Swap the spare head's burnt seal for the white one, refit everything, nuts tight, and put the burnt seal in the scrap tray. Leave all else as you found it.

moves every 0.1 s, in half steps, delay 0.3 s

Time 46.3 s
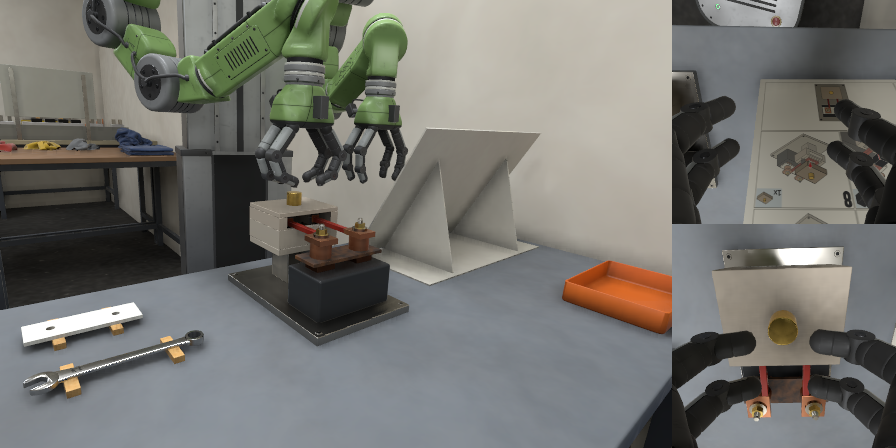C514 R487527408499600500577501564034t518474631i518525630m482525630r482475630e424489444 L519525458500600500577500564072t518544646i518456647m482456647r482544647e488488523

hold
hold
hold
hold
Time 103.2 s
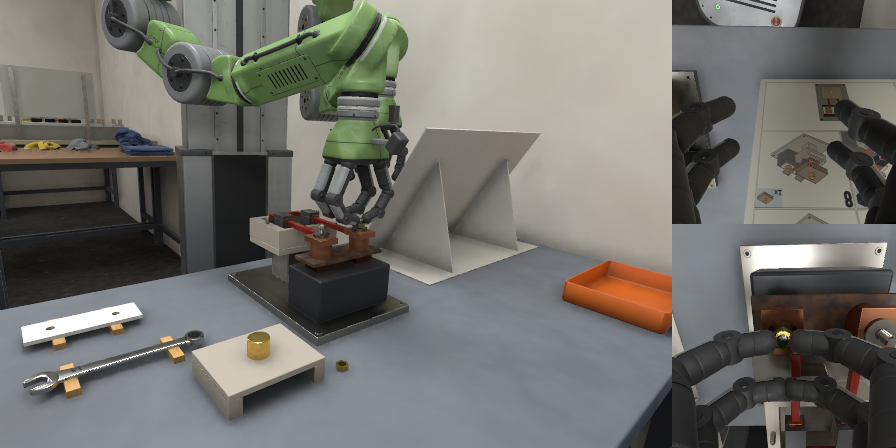C514 R507537396500600500431500428007t519488630i518512631m482506628r482494628e440484434 L519525457500600500577500564072t518544646i518456647m482456647r482544647e488490522

hold
hold
hold
Rt500502499i500494497m500498499r500502499
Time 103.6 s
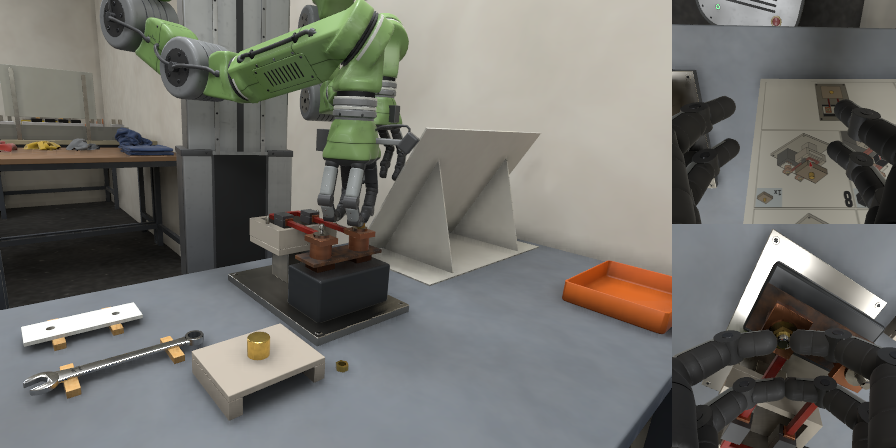C514 R506537395500600500467500405007t519488630i518512631m482506628r482494628e440483434 L519525457500600500577500564072t518544646i518456647m482456647r482544647e488490522

Rt500500501i500499500m500499500r500501500
Rt500499500i500501500m500501500r500499500
Rt500498500i500502500m500502500r500498500
Rt500497500i500503500m500503500r500497500
Rt500496500i500503500m500503500r500497500
Rt500496500i500506500m500508501r500492501
Ri500504500r500492501
Ri500502500m500506501
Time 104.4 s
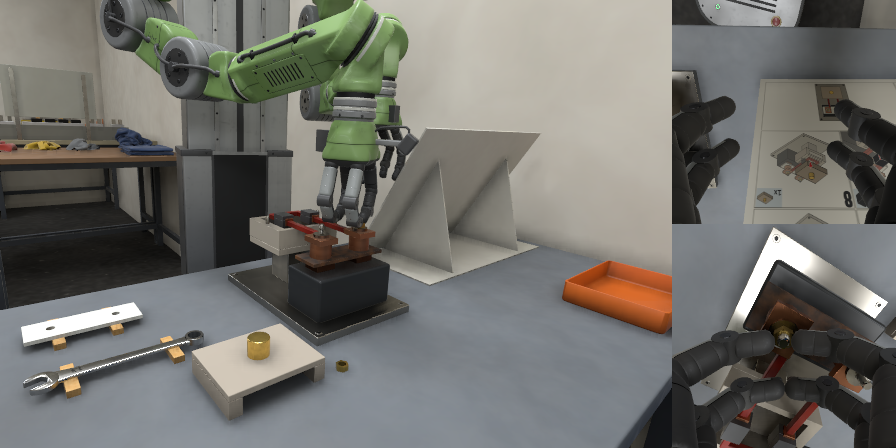C514 R505537395500600500467500406011t519486630i518513631m482508629r482492629e440483434 L519525457500600500577500564072t518544646i518456647m482456647r482544647e488490522

hold
R501498504500516500500m500502501r500498501
R501498508500544500500
R505498509500574500500
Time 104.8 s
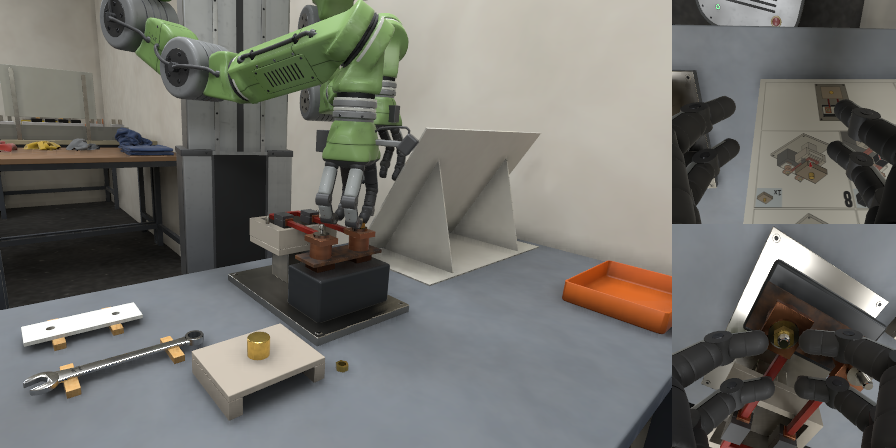C514 R505537395500600500467500406019t519483630i518518631m482515630r482484630e440483434 L519525457500600500577500564072t518544646i518456647m482456647r482544647e488490522

R508500511500598500500
R512498512500610500500
R514500510500616500500
R515498506500616498500
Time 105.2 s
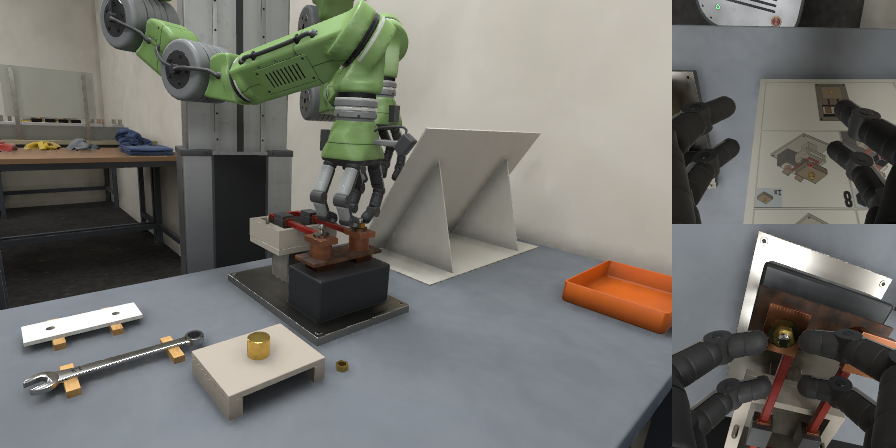C514 R506537396500600500442500419019t519482630i518518631m482517631r482483631e440484434 L519525457500600500577500564072t518544646i518456647m482456647r482544647e488490522

R516500502498616500500
R516500500500616500500
R516498496500616500500
R513498492500616500500
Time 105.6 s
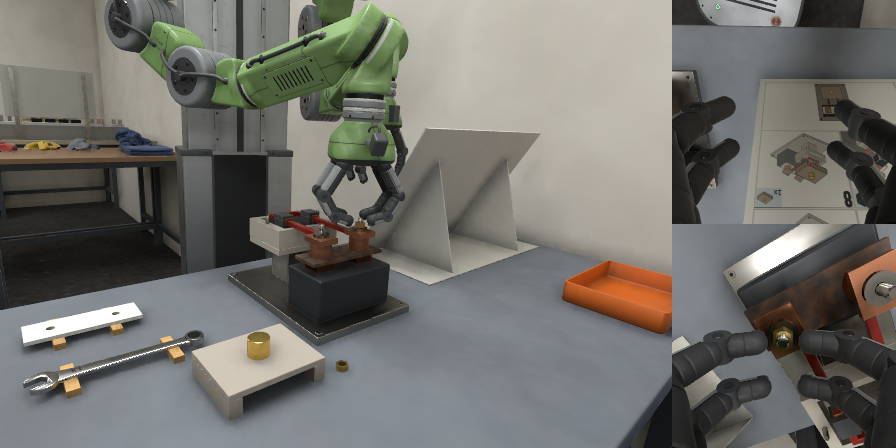C514 R509537398500600500401500486019t519482630i518518631m482517631r482483631e442487434 L519525457500600500577500564072t518544646i518456647m482456647r482544647e488490522

R511498488500616500500
R508498487500616498500
R504498485500616498500
R502498484500616500500
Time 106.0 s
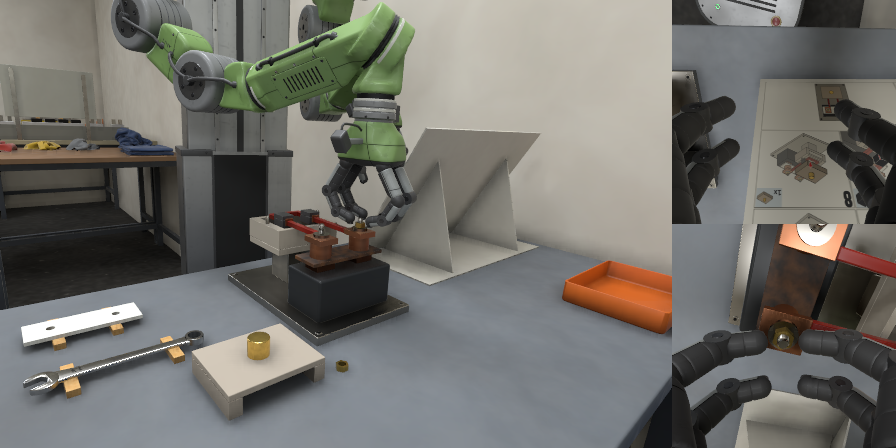C514 R513537397499600500423500563019t519482630i518518631m482517631r482483631e446488432 L519525457500600500577500564072t518544646i518456647m482456647r482544647e488490522

R498500484500616500500
R494498485500616500500
R490498485500616500500
R488498486500616500500
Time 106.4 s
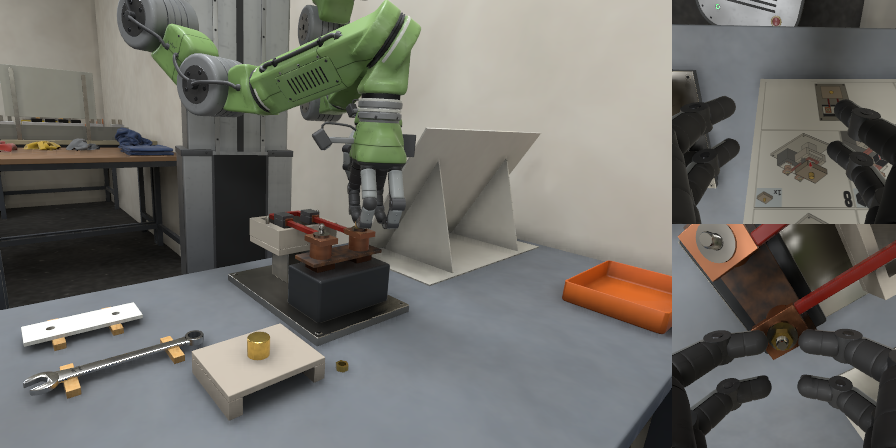C514 R514537394500600500495500600019t519482630i518518631m482517631r482483631e448489430 L519525457500600500577500564072t518544646i518456647m482456647r482544647e488490522

R486500490500616500500
R483500492500614500500
R481498495500616500500
R480498499500616500500
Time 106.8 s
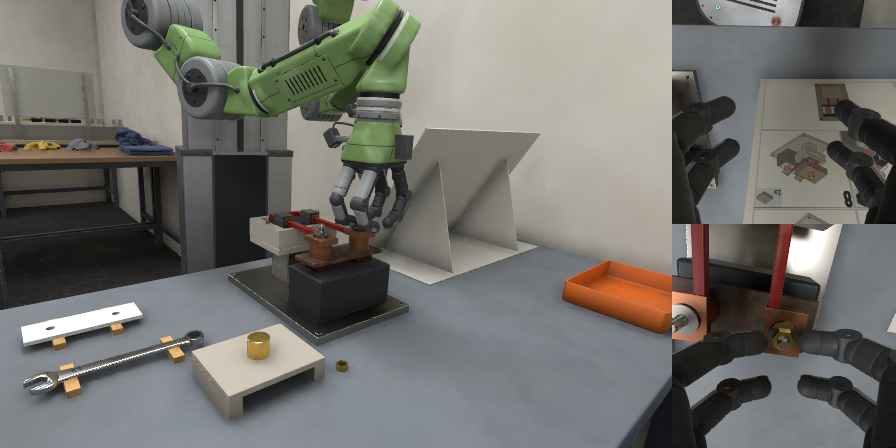C514 R513537390500600500570500571019t519482630i518518631m482517631r482483631e448491429 L519525457500600500577500564072t518544646i518456647m482456647r482544647e488490522

R480498503500616500500
R481500507500614500500
R483500510500616500500
R487500510500592500500
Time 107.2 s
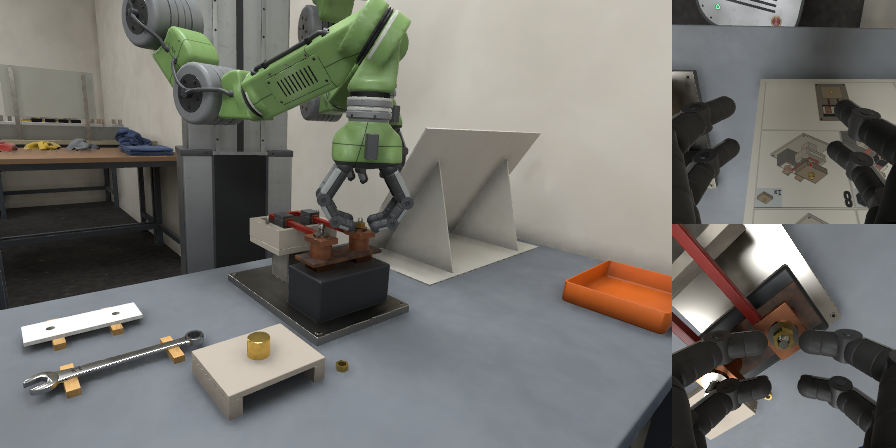C514 R510537389500600500600500496019t519482630i518518631m482517631r482483631e446493429 L519525457500600500577500564072t518544646i518456647m482456647r482544647e488490522

R493498507500546500500
hold
hold
R498500500500500500500
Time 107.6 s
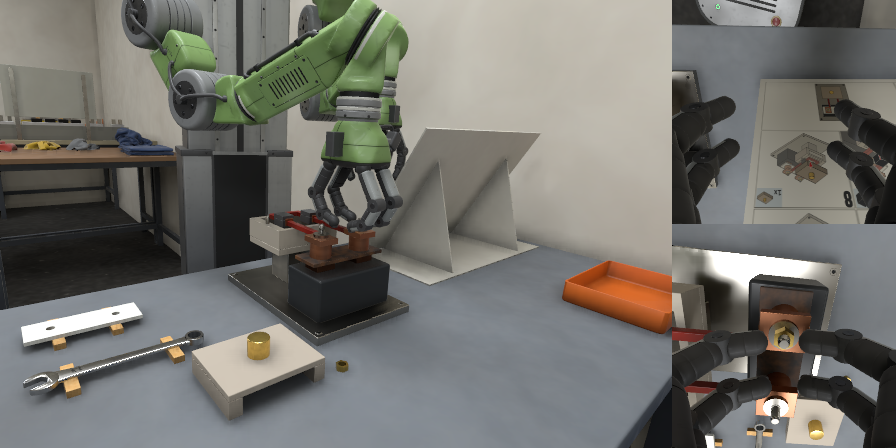C514 R507537390500600500569500428019t519482630i518518631m482517631r482483631e444496430 L519525457500600500577500564072t518544646i518456647m482456647r482544647e488490522

hold
R498498500
Rt499505500i500495500m500495500r500505500
hold
Ri500495500m500495500r500505500
Rt500503501i500495500m500495500r500505500
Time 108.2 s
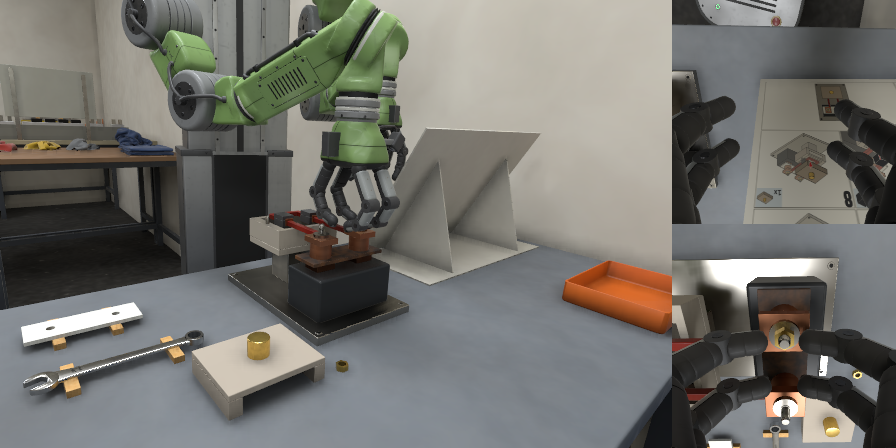C514 R506537391500600500565500424019t519482630i518518631m482517631r482483631e444496430 L519525457500600500577500564072t518544646i518456647m482456647r482544647e488490522

Rt500503501
Ri500500499
Rt500500499i500497498m500498499r500502499
Rt500501497i500494496m500496497r500504497
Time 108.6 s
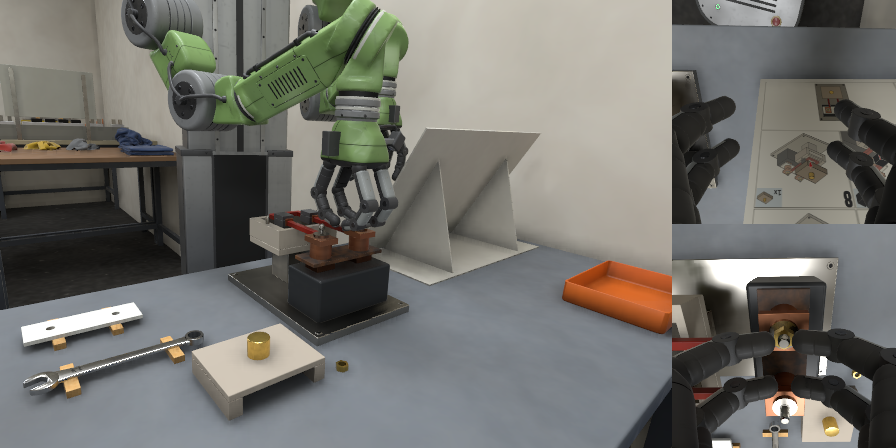C514 R506537391500600500565500424010t518487630i518513631m482512631r482488631e444496430 L519525457500600500577500564072t518544646i518456647m482456647r482544647e488490522

R500500500500494500500
R500500500500486500500t500503499i500493498m500496498r500504498
R504500497500458500500
R507500495498420500500t500504499i500493498m500497499r500503499
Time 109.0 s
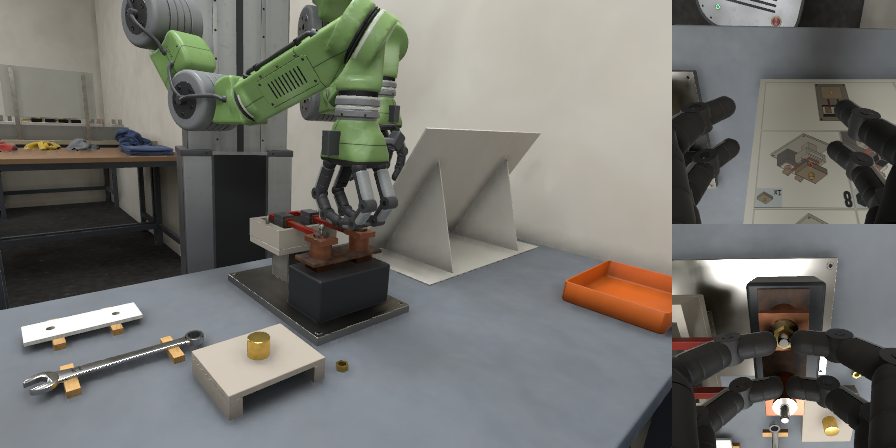C514 R506537390500600500565500424008t518488630i518512630m482508629r482492629e444496430 L519525457500600500577500564072t518544646i518456647m482456647r482544647e488490522

R513500494498390500500i500492497m500497499r500504499
R516502498500380500500
R516502500500378502500
R515502504500378500500
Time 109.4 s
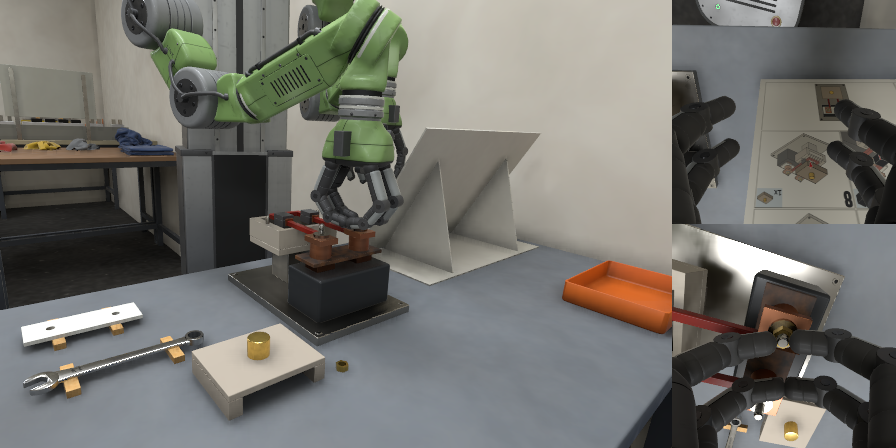C514 R508537389500600500589500455007t518488630i518512631m482506629r482493629e445495429 L519525457500600500577500564072t518544646i518456647m482456647r482544647e488490522

R513502508500378500500
R512502512500378500500t500505498i500492496m500496498r500503498
R510502515500380500500t500504498
R506502517500380500500
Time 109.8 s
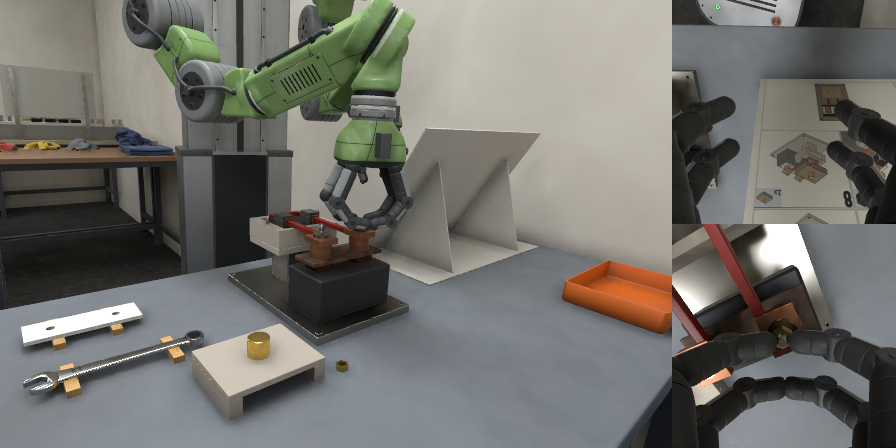C514 R512537389500600500592500539007t518488630i518511631m482507629r482494629e448492428 L519525457500600500577500564072t518544646i518456647m482456647r482544647e488490522

R502502518500378498500i500493496m500497498
R501502520500378498500r500502499
R497502519500378500500m500497499
R493502519500378500500i500493497
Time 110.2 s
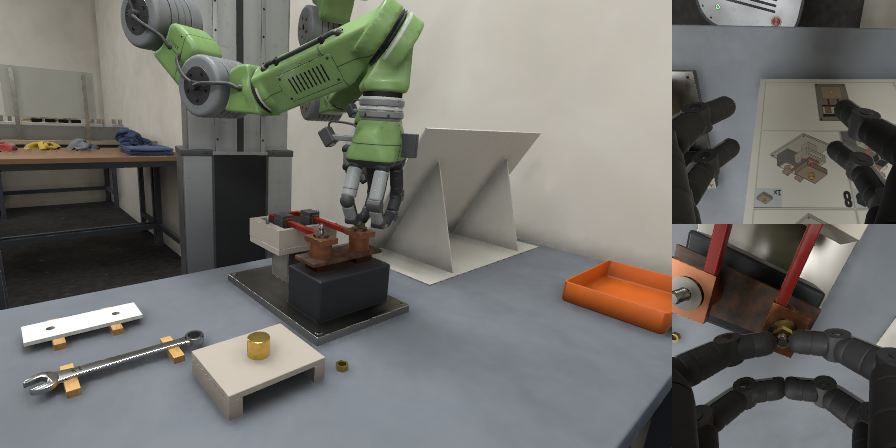C514 R514537392499600500531500595007t518488630i518511631m482506629r482494629e449490429 L519525457500600500577500564072t518544646i518456647m482456647r482544647e488490522

R488502518500378500500i500492496m500497498r500503498
R486502514500380500500
R483502510500380500500
R481502509500378500500
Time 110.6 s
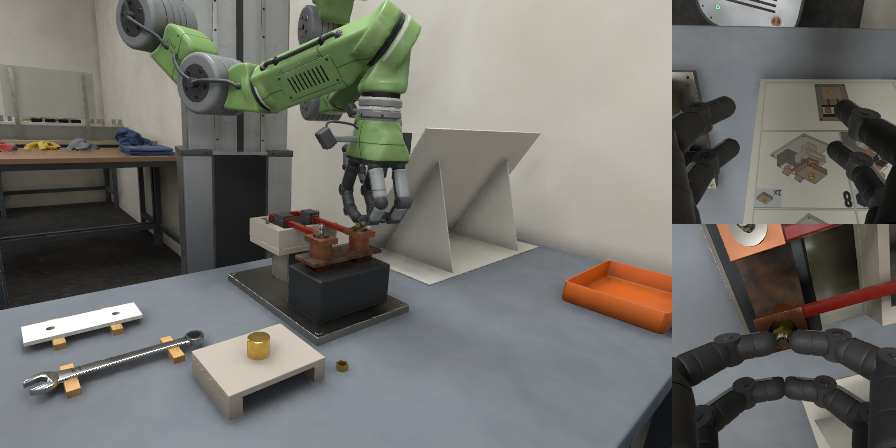C514 R514537396500600500448500586007t518488630i518512631m482506629r482494629e448489431 L519525457500600500577500564072t518544646i518456647m482456647r482544647e488490522

R480502505500378500500
R480502501502378500500
R479502497502378500500
R481502493500380500500
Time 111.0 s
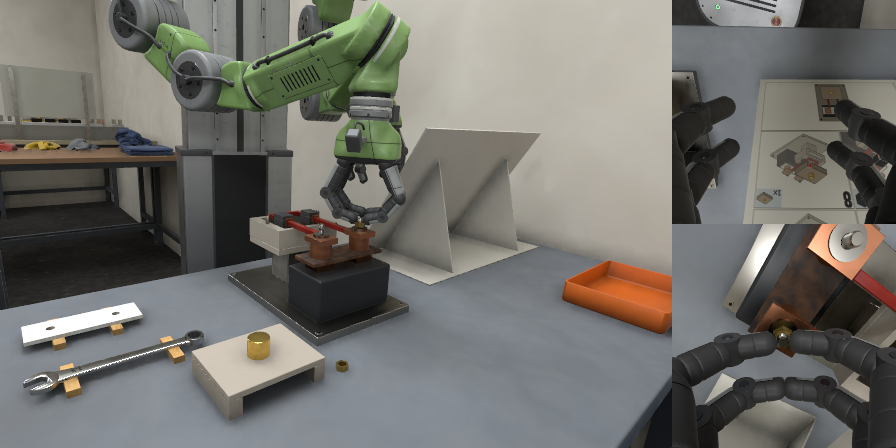C514 R511537398500600499401500517007t518488630i518512631m482506629r482494629e444488433 L519525458500600500577500564072t518544646i518456647m482456647r482544647e488490522

R484502490500380502500
R486502488500378502500
R490502489500404500500
R495502495500450500500
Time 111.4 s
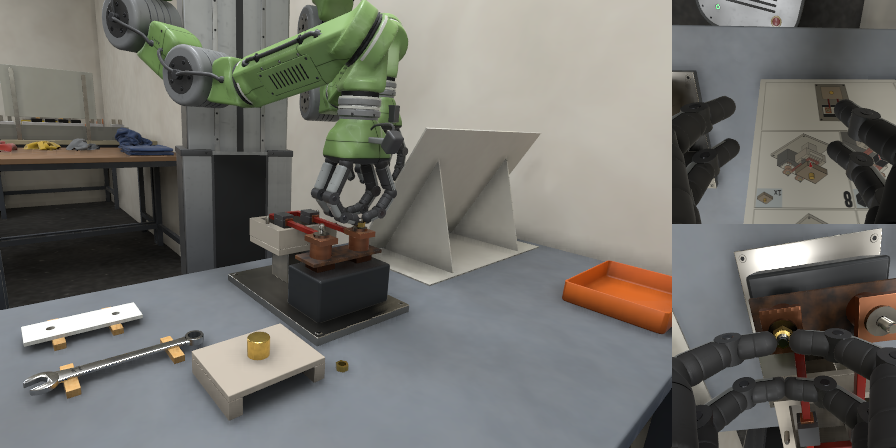C514 R507537397500600499423500437007t518488630i518512631m482506629r482494629e441486434 L519525457500600500577500564072t518544646i518456647m482456647r482544647e488490522

hold
hold
hold
Rt500502499i500496498m500498499r500502499
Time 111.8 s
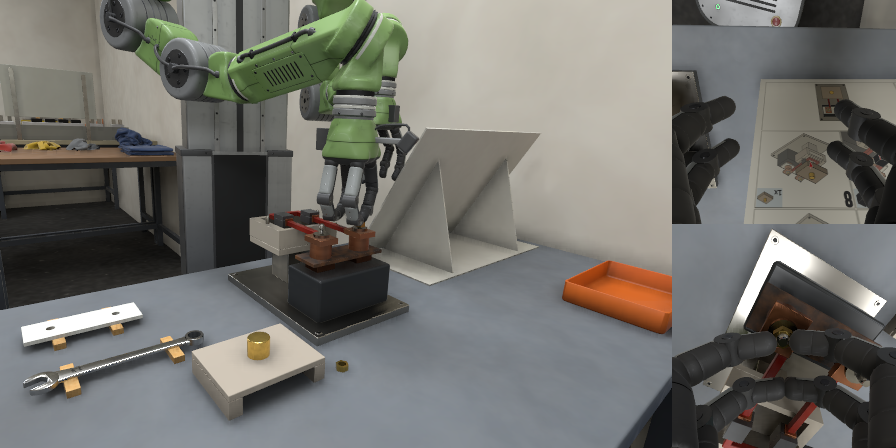C514 R506537395500600500466500406007t518488630i518512631m482506629r482494629e440483434 L519525457500600500577500564072t518544646i518456647m482456647r482544647e488490522

Rt500499500i500499500m500499500r500501500
Ri500501500m500501500r500499500
Rt500498500i500502500m500502500r500498500
Rt500497500i500503500m500503499r500497499
Rt500497500i500504500m500503500r500497500
Rt500496500i500506500m500508501r500492501
Ri500504500r500492501
R498498500i500502500m500506501r500494501
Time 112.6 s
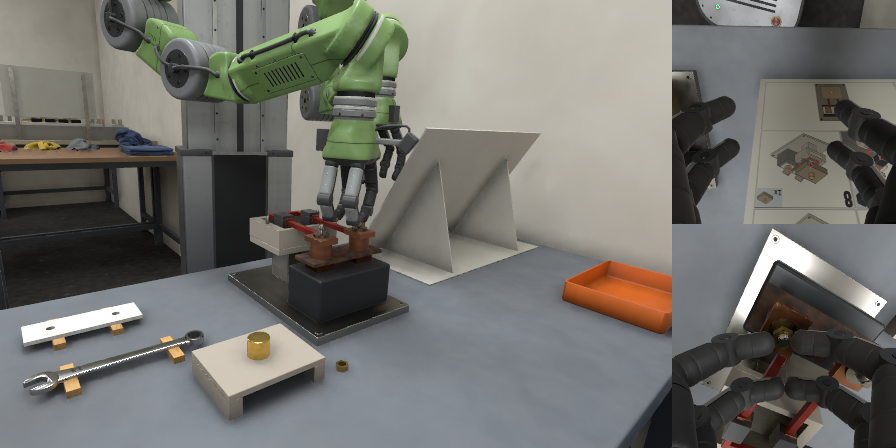C514 R506537395500600500466500406011t518486630i518513631m482508629r482492629e440483434 L519525457500600500577500564072t518544646i518456647m482456647r482544647e488490522

Rr500497501
R498498502500514500500m500502501r500498501
R501498508500542500500
R506498511500574500500
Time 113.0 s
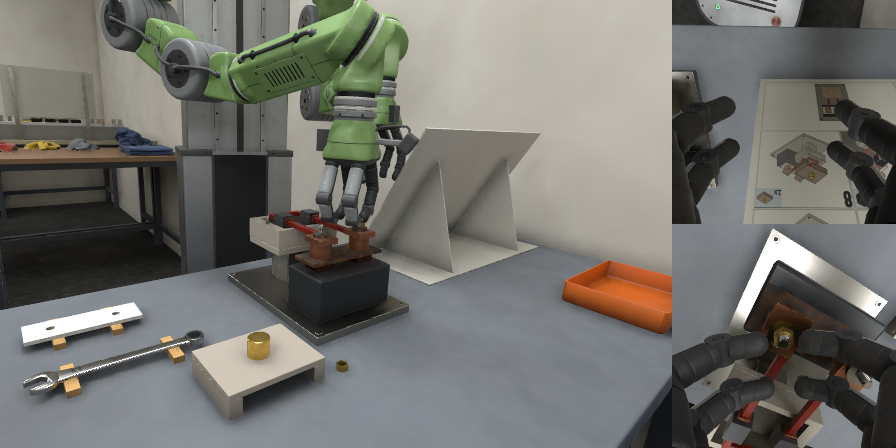C514 R506537395500600500466500406019t518482630i518518631m482515630r482484630e440483434 L519525457500600500577500564072t518544646i518456647m482456647r482544647e488490522

R510498513500598500500e506502501 Le500502500
R512500512500610500500
R514500510500616498500
R515500506500616498500
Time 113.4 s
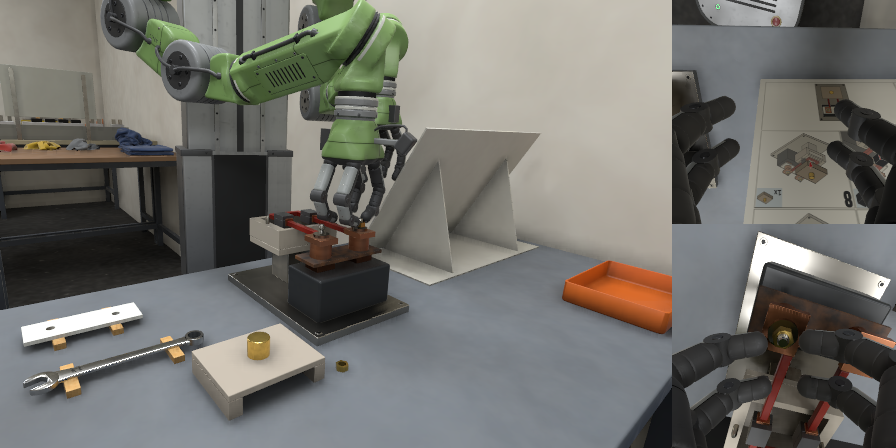C514 R506537396500600500441500419020t518482630i518518631m482517631r482483631e440484434 L519525457500600500577500564072t518544646i518456647m482456647r482544647e488490522

R514500502500616500500
R516498498500616500500
R516498496500616500500
R515498492500616500500
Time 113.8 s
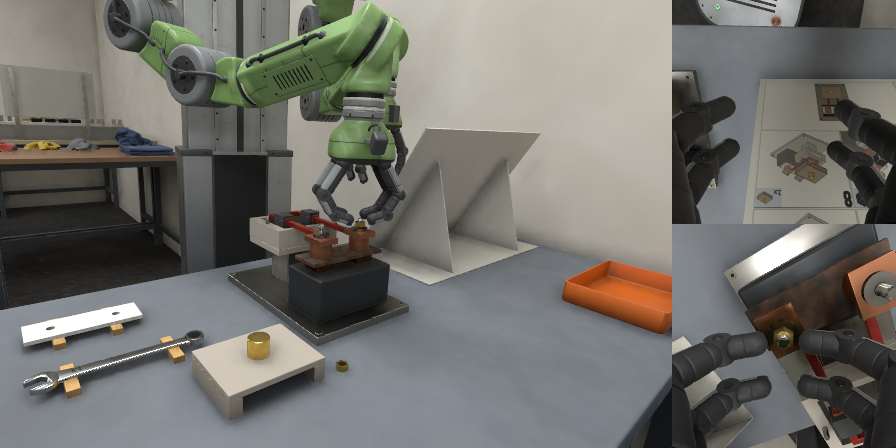C514 R509537398500600500401500486020t518482630i518518631m482517631r482483631e442486434 L519525457500600500577500564072t518544646i518456647m482456647r482544647e488490522

R511498488500616500500
R508498487500616498500
R504498485500616498500
R502500484500616500500
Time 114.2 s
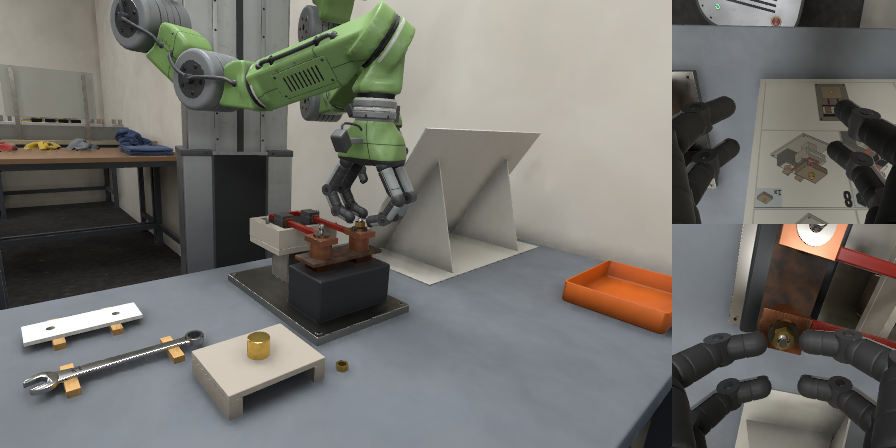C514 R513537397499600500423499563020t518482630i518518631m482517631r482483631e446487432 L519525457500600500577500564072t518544646i518456647m482456647r482544647e488490522

R498500484500616500500
R494498485500616500500
R490498485500616500500
R488498488500616500500
